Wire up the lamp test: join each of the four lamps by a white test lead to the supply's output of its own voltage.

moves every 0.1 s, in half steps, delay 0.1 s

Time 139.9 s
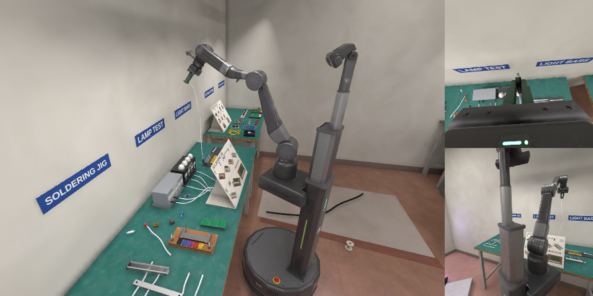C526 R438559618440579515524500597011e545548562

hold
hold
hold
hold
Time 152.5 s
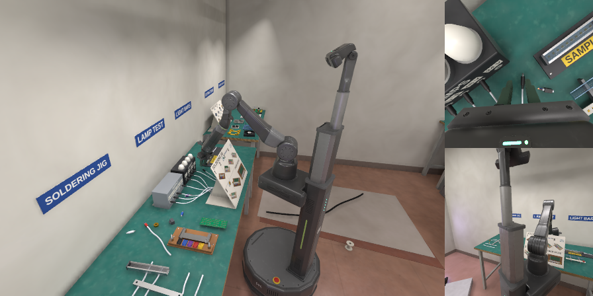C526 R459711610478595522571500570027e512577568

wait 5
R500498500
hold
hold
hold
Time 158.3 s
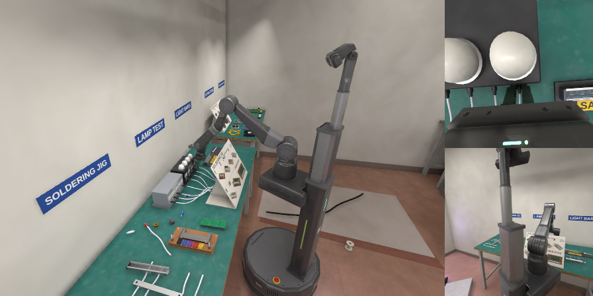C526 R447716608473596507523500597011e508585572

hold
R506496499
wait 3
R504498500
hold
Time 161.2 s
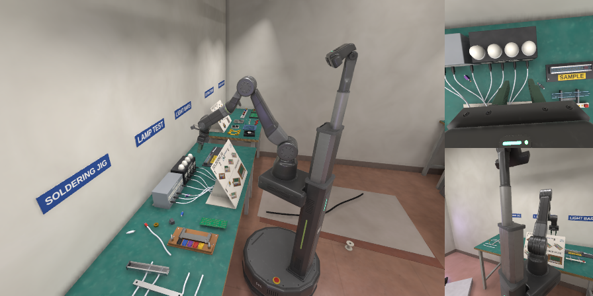C526 R457673596474596507523499597040e532555558

hold
R502496500
hold
hold
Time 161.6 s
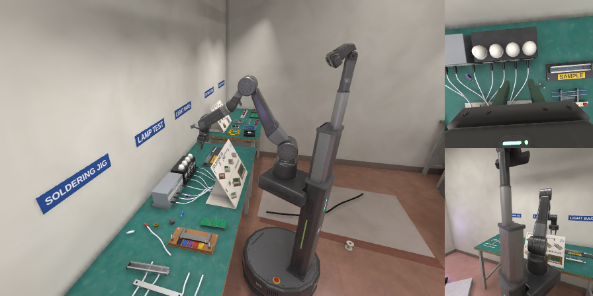C526 R457672595475596507523499597040e533555558

hold
hold
hold
hold
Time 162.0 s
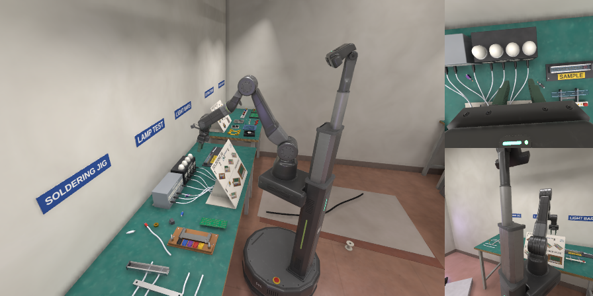C526 R457672595475596507523499597040e533554558

hold
hold
hold
hold
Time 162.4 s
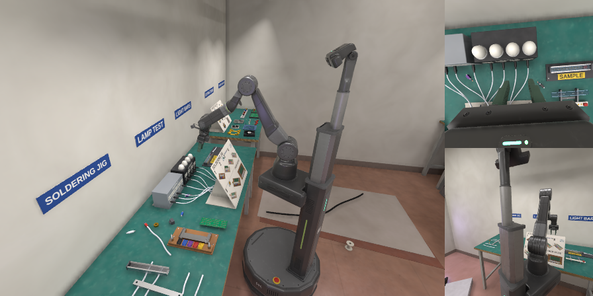C526 R457672595475596507523499597040e533555558

done
